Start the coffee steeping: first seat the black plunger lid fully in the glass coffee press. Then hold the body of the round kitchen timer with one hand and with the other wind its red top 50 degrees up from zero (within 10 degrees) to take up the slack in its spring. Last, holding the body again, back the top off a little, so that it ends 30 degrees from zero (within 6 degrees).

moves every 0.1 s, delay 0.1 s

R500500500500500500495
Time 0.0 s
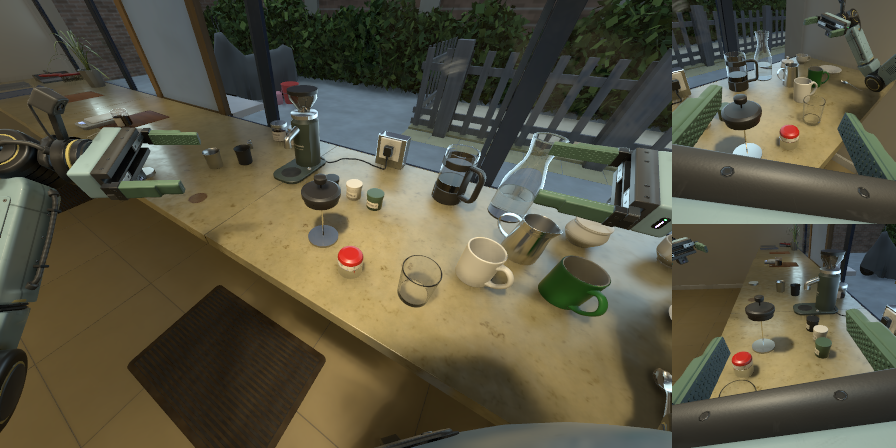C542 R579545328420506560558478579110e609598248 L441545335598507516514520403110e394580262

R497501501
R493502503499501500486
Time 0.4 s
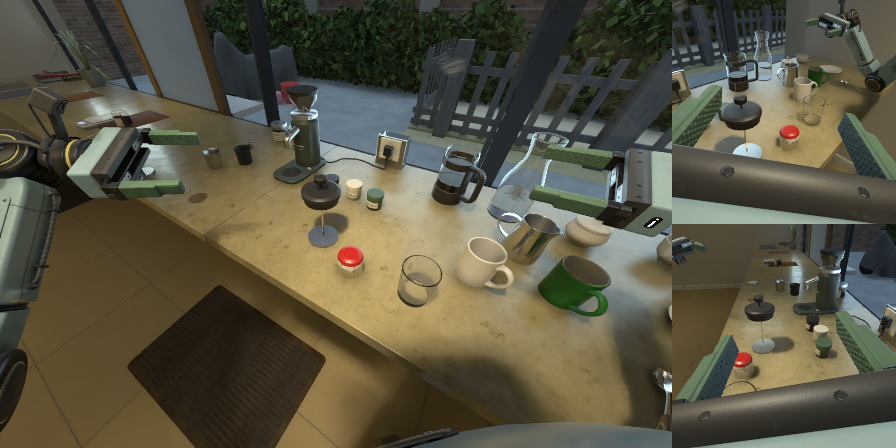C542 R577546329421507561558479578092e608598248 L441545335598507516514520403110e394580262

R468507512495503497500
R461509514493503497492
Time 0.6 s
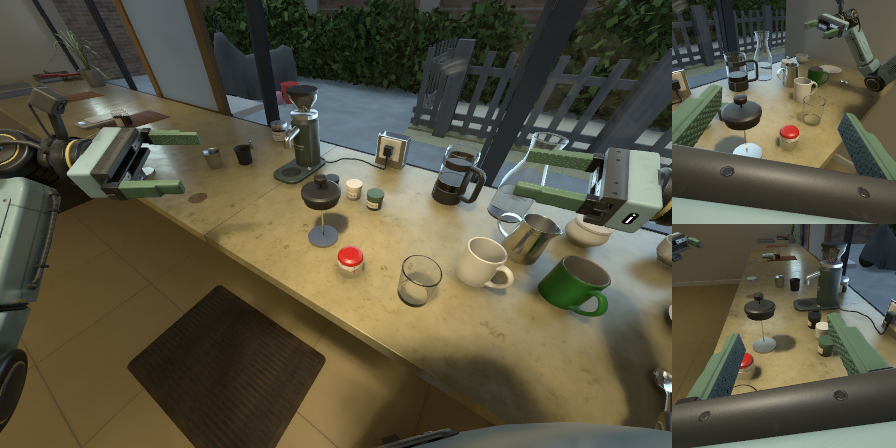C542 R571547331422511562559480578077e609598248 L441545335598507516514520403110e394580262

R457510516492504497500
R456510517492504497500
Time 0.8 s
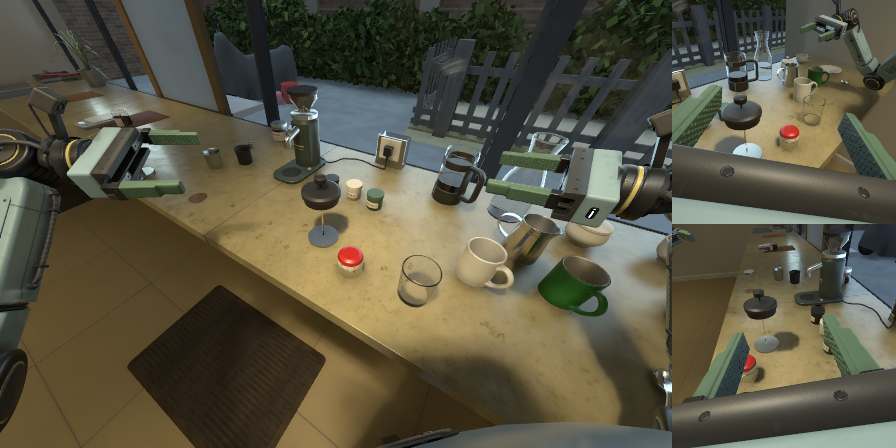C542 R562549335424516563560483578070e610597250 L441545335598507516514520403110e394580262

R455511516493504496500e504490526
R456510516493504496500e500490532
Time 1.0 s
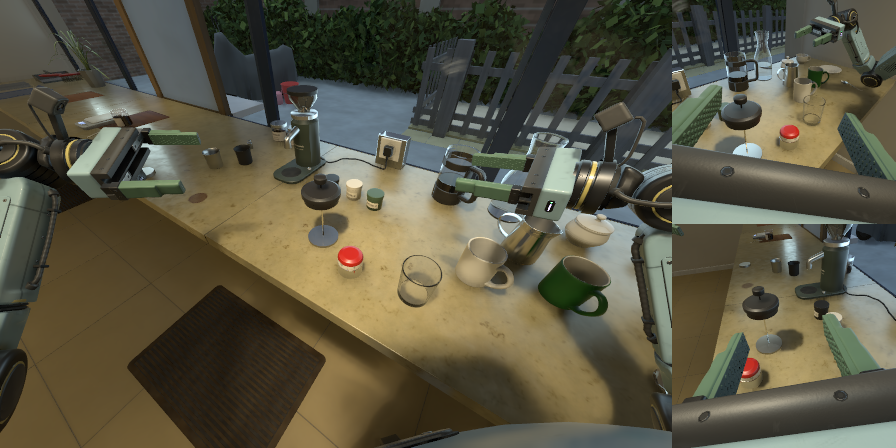C542 R553551338426522564562486577070e612594254 L441545335598507516514520403110e394580262

R456510517492504497500e494490537
R456510517492504497500e487492541
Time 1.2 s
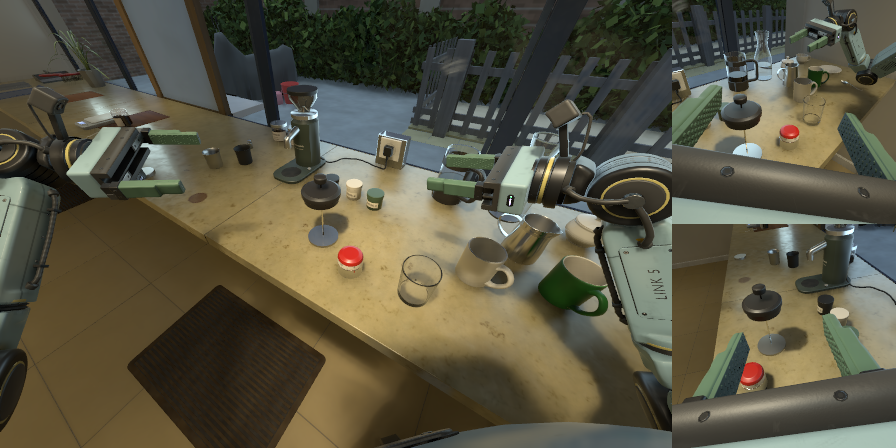C542 R543553342429527565564488576070e612592261 L441544335598507516514520403110e394580262

R456511517492504497500e479496543
R456510517492504496500e470498544
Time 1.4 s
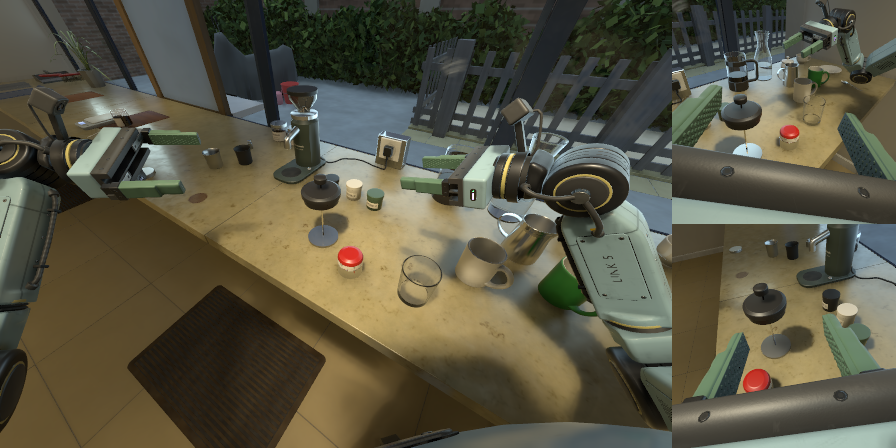C542 R533556346431533565566491575070e609591269 L441545335598507516514520403110e394580262

R455510517492504496500
R455510517492504497500
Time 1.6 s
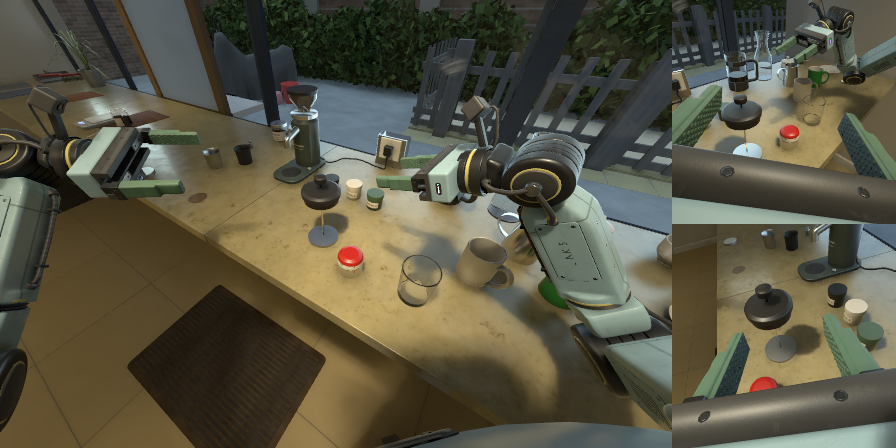C542 R524558349434539565568493573070e603590279 L441545335598507516514520403110e394580262

R456511517492504497500
R458512517492504496500
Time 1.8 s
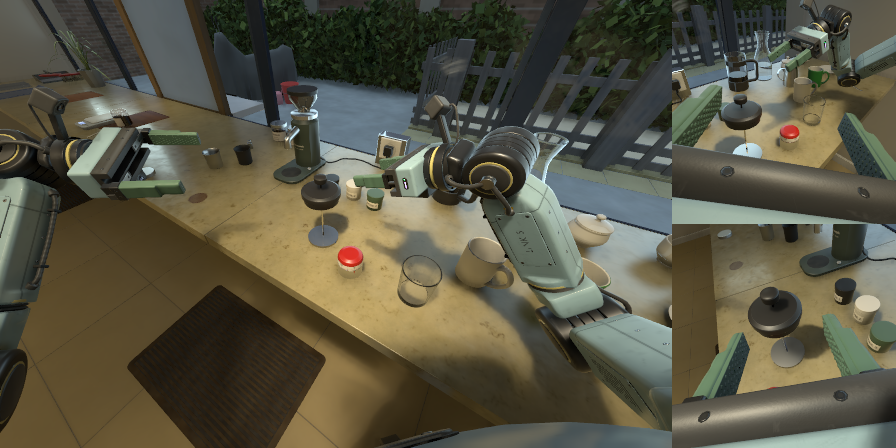C542 R514561353437544564570496571070e595590287 L441545335598507516514520403110e394580262

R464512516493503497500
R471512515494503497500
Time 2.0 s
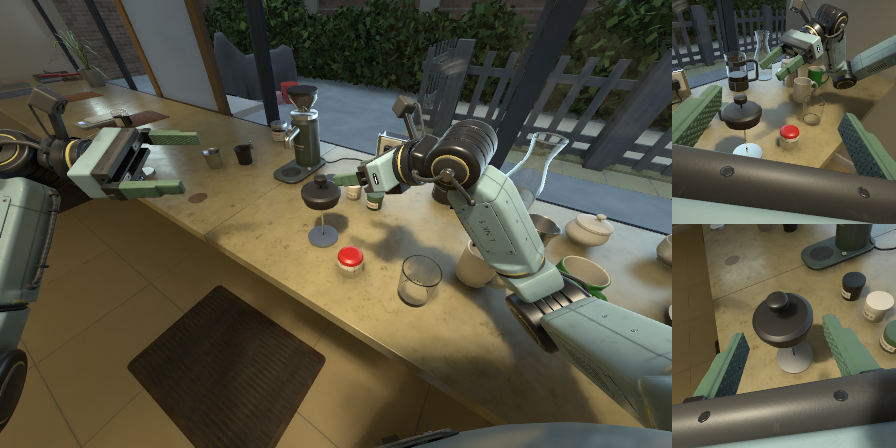C542 R505563357440549563572498570070e586589293 L441545335598507516514520403110e394580262

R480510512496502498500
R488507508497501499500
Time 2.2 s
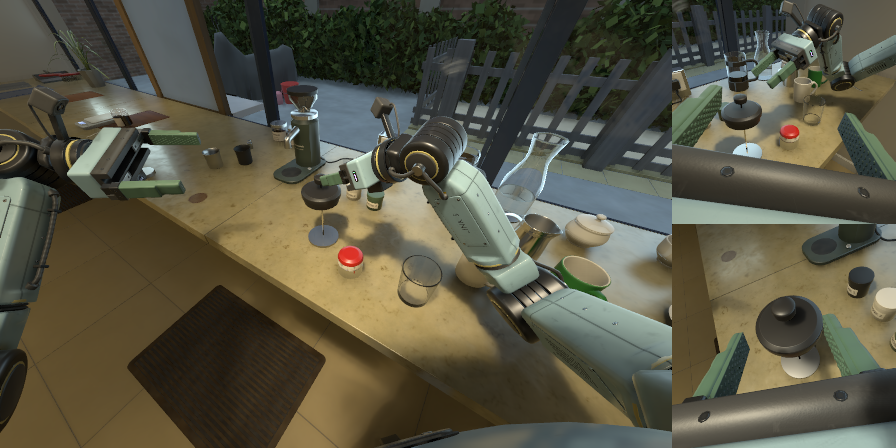C542 R500566360443553562573499568070e579589297 L441545335598507516514520403110e394580262

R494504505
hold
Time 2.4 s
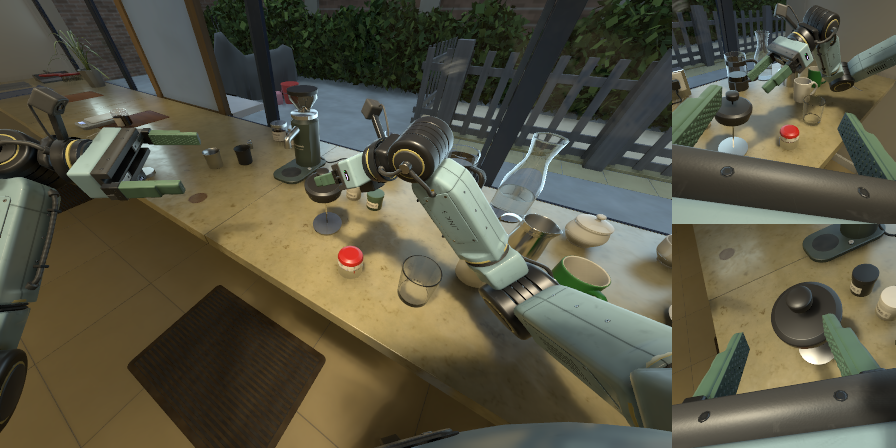C542 R498567361443555561574500568070e576588298 L441545335598507516514520403110e394580262

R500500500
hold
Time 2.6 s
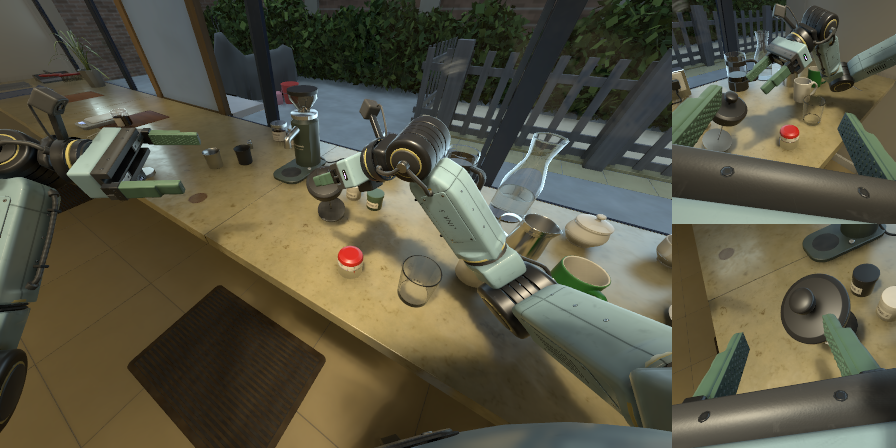C542 R497567362443555562574500568070e575588299 L441545335598507516514520403110e394580262

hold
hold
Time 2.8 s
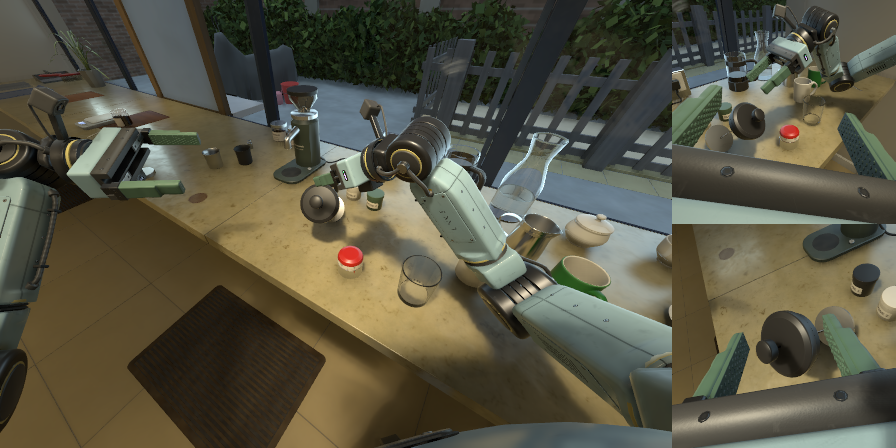C542 R497567361443555562574500568070e575588299 L441545335598507516514520403110e394580262

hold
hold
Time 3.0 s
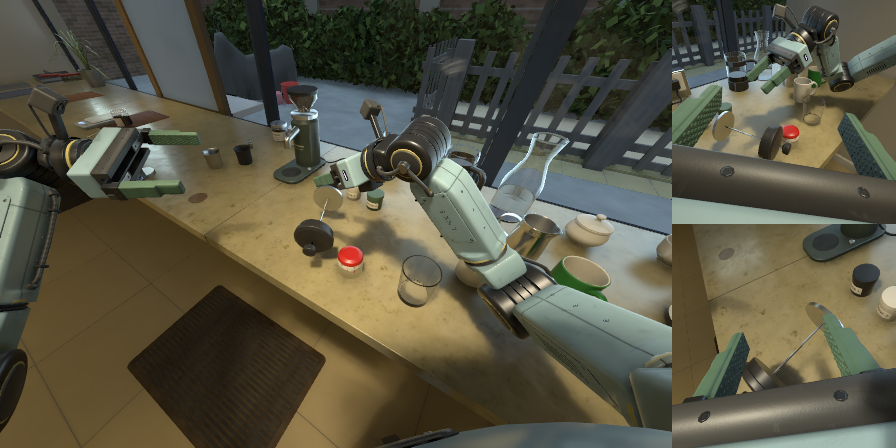C542 R497567361443555562574500568070e576588299 L441545335598507516514520403110e394580262

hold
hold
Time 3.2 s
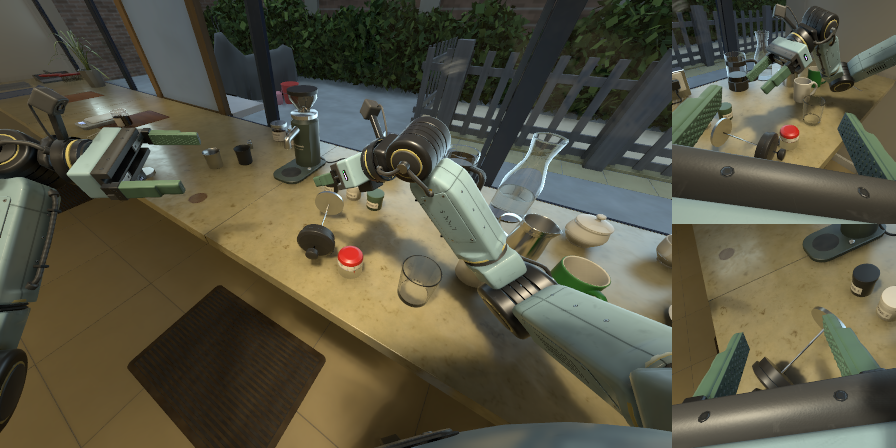C542 R497567361443555562574500568070e576588299 L441545335598507516514520403110e394580262

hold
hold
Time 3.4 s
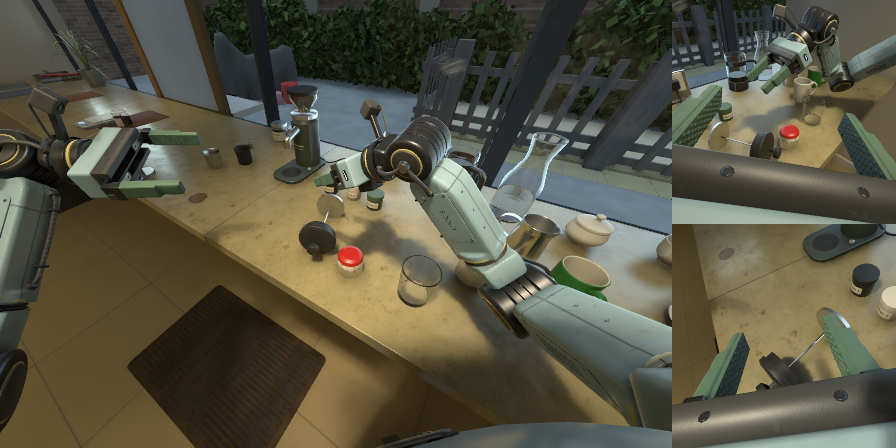C542 R497567361443555562574500568070e576588299 L441545335598507516514520403110e394580262

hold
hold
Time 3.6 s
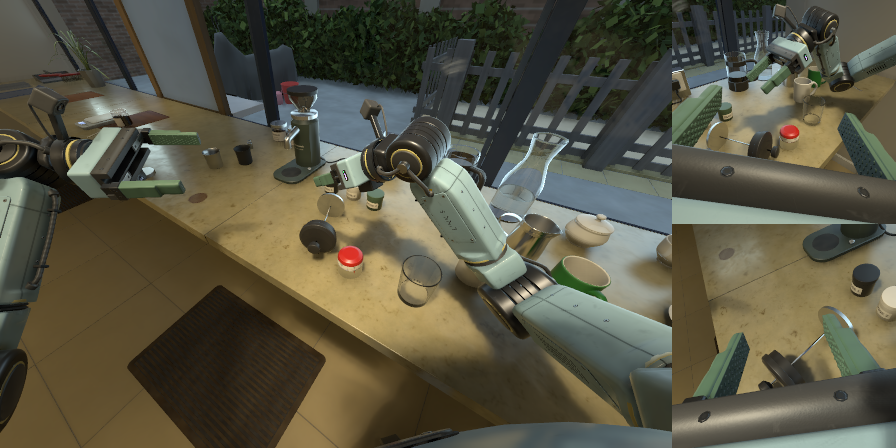C542 R497567361443555562574500568070e576588299 L441545335598507516514520403110e394580262

R500501499501499499500
R499502498502497497500
R499504496503495494500
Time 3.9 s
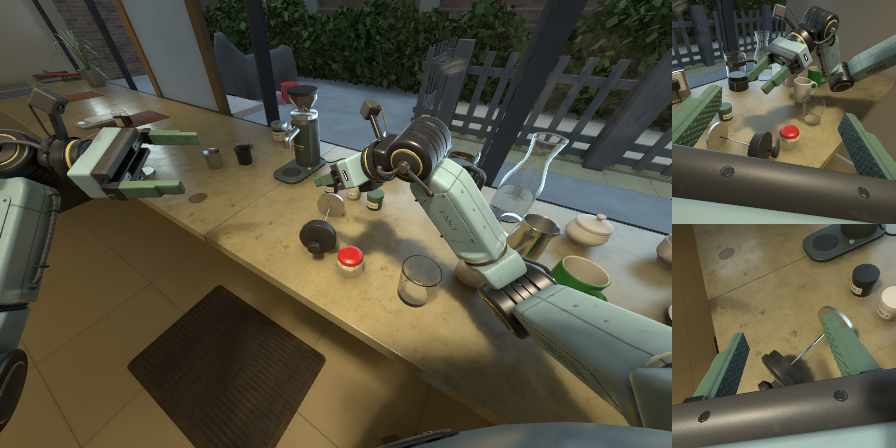C542 R497567361443555562573499568070e576588298 L441545335598507516514520403110e394580262

R498506495504493491497
R497507493505490489500
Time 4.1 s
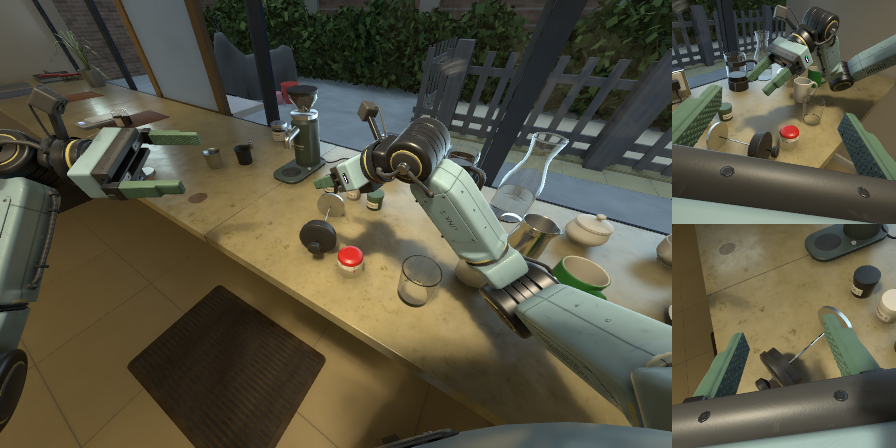C542 R497568361443556561571495571070e577587299 L441545335598507516514520403110e394580262

R497508492505489488500
R497509492506488487500
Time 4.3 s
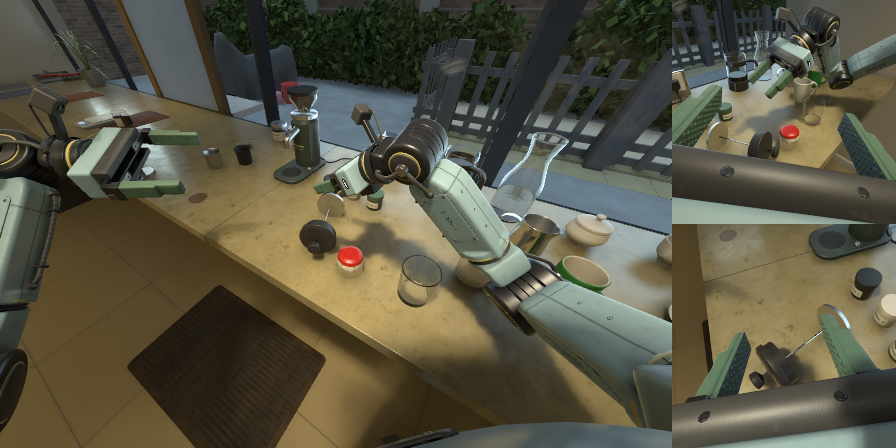C542 R497570359444558559565487575067e578586300 L441545335598507516514520403110e394580262

R497509492506488487500
R497509491506488487500
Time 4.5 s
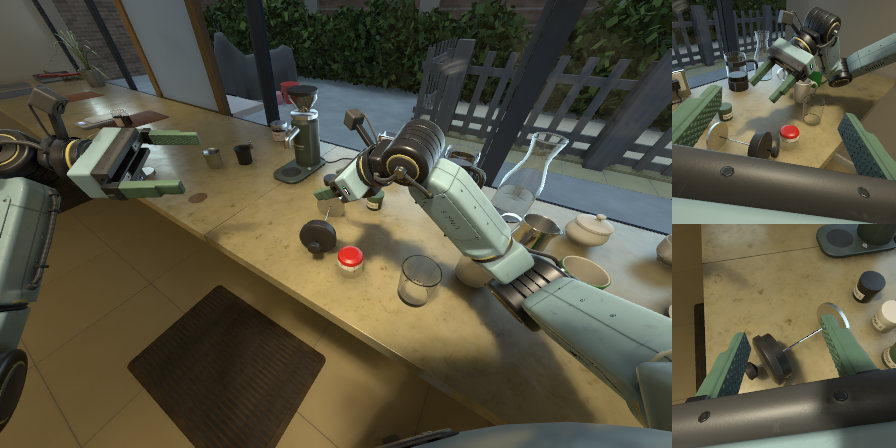C542 R496571358444561557556477579067e579584300 L441545335598507516514520403110e394580262

R497509491506488487500
R497509492506488487497
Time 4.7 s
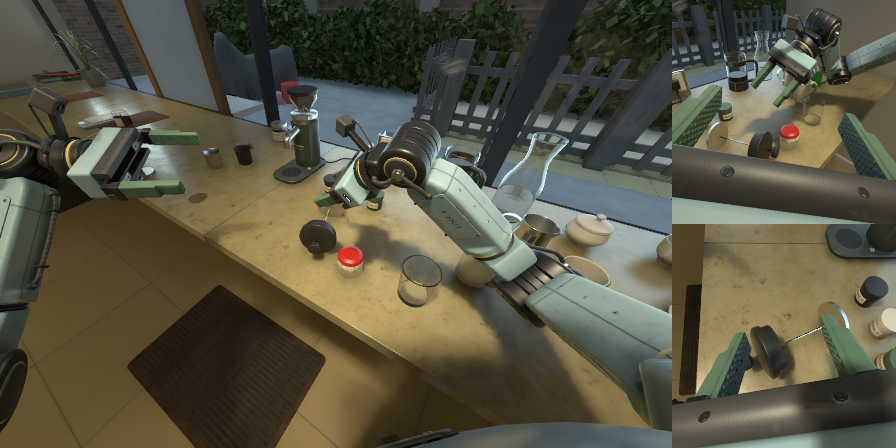C542 R495573356446564555547469583067e580583301 L441545335598507516514520403110e394580262

R497509492506488487500
R498508492506488487500e500495504
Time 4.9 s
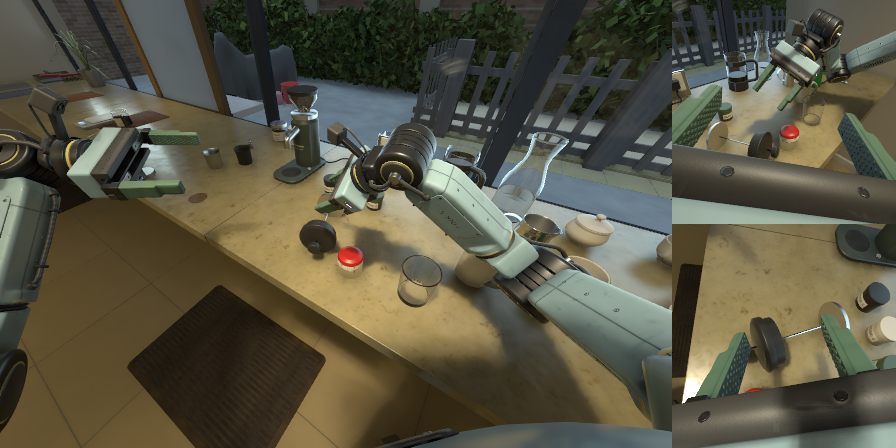C542 R495575354447567553535461585064e581581302 L441545335598507516514520403110e394580262

R498509492506488486500
R497509492506488487500
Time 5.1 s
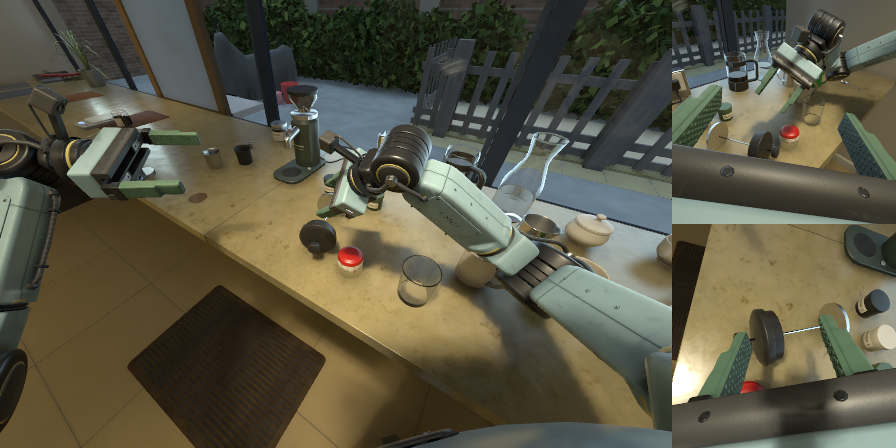C542 R494577352449569551524454586064e581580303 L441545335598507516514520403110e394580262

R498508492506488487500
R498509492506488487500
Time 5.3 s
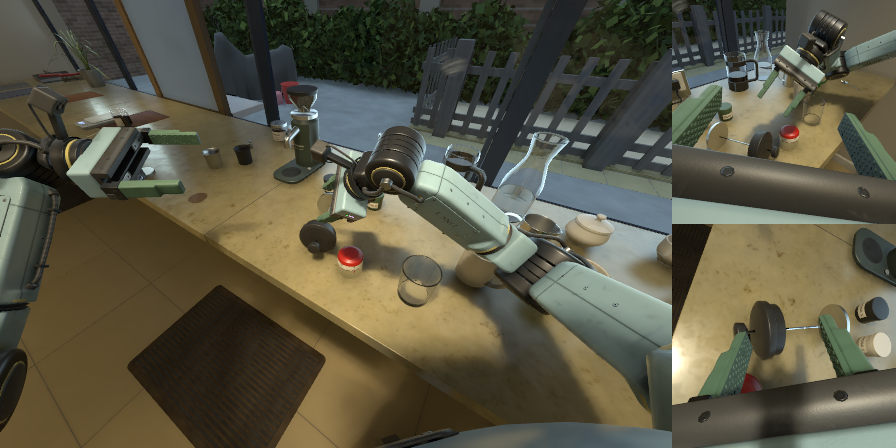C542 R494579351452572550511448585064e581578304 L441544335598507516514520403110e394580262

R498508492506488487500
R498508492506488487500
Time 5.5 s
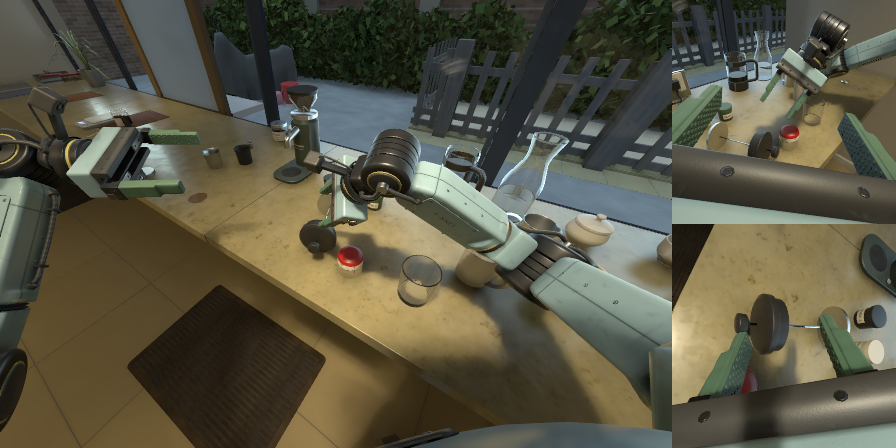C542 R493581349455574549498444583064e581577305 L441544335598507516514520403110e394580262

R498508492506488487500
R498509492506488487500
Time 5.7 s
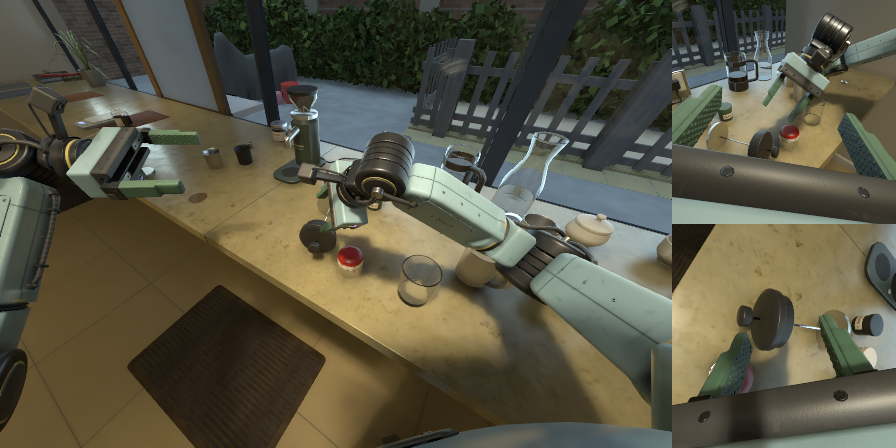C542 R493583347458576549485441579064e581575306 L441544335598507516514520403110e394580262

R497508493506488487500
R497508493506488487500
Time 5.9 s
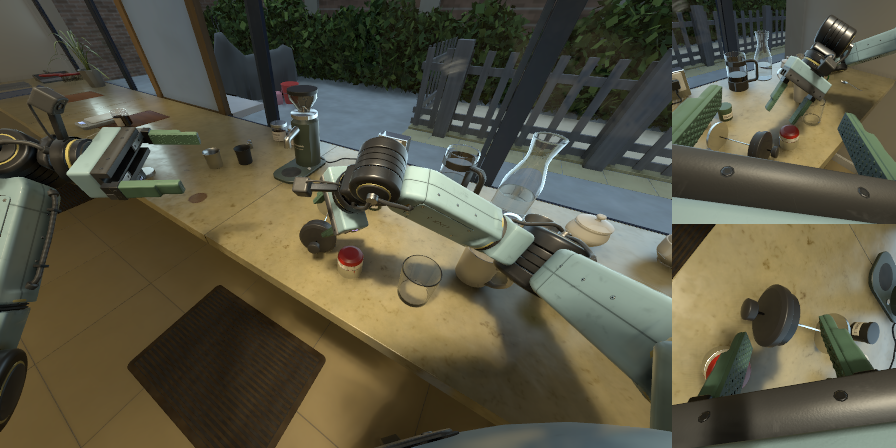C542 R492585345461578549472440575064e580574307 L441544335598507516514520403110e394580262

R498508493507488487500
R498509492507488487500
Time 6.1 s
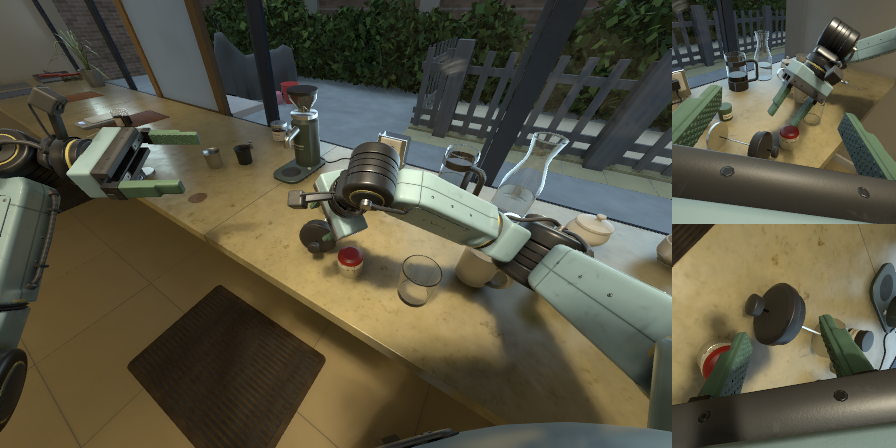C542 R492586344465580549459440569064e579572309 L441544335598507516514520403110e394580262

R498508492506489487500
R498508493506489487500
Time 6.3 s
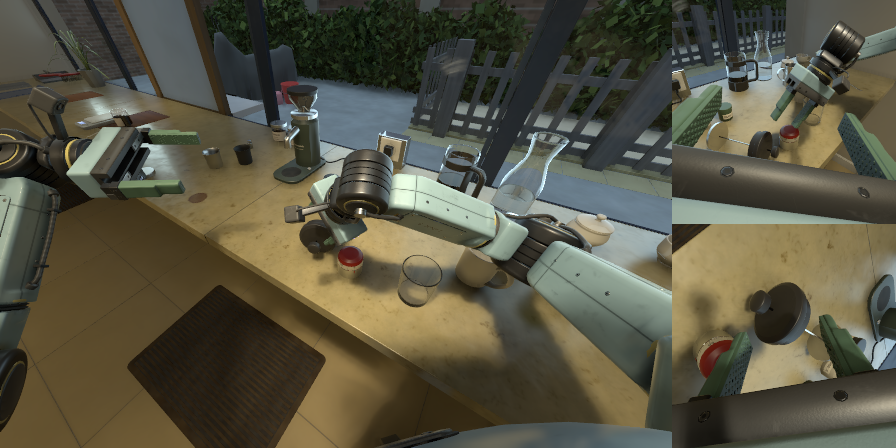C542 R491588342468580550447441561064e578571309 L441544335598507516514520403110e394580262

R498508493506488487500
R498508492506488487500
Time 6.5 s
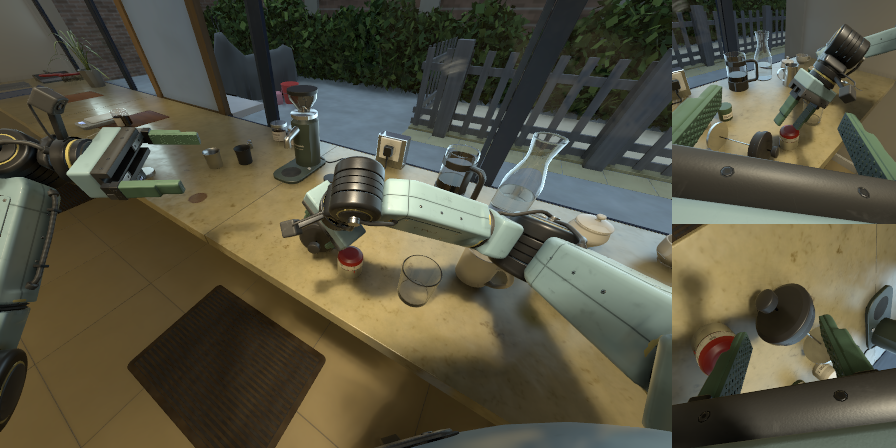C542 R491590341472581551437444554064e577570310 L441545335598507516514520403110e394580262

R498507493506488487500
R498509495506488487500
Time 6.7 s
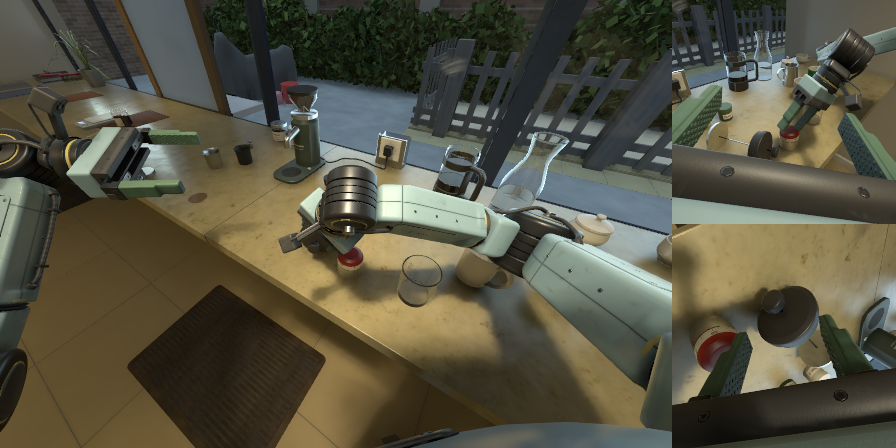C542 R490592339475581553427449545064e576568311 L441544335598507516514520403110e394580262

R497511497506489487500
R497513500505490489500
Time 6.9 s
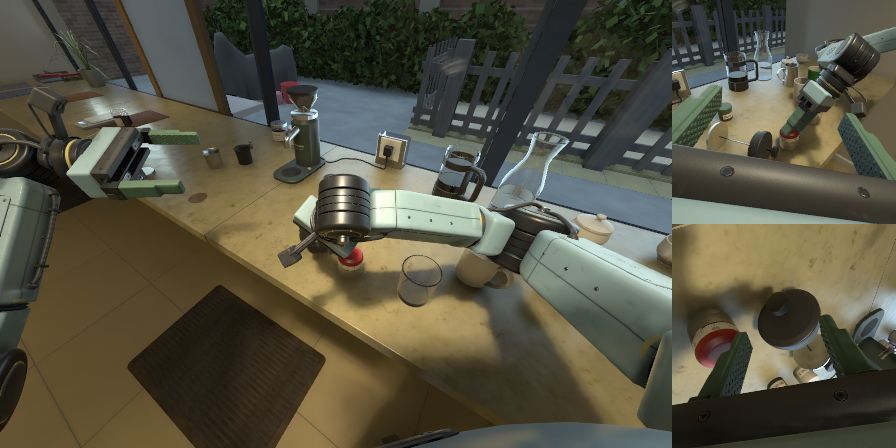C542 R490593338479581554419454536064e574567312 L441545335598507516514520403110e394580262

R497513503504492491500
R498511505503494494500
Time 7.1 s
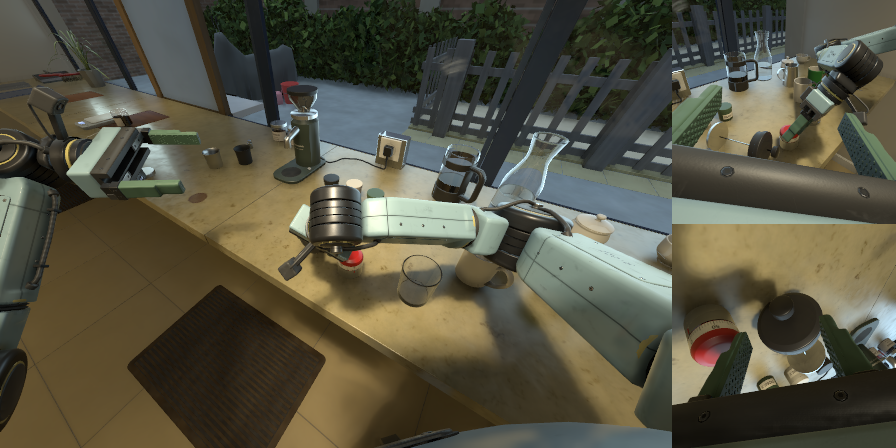C542 R489596338482581556412461528064e572566313 L441545335598507516514520403110e394580262

R498509505502497496500e498504499
R499505503
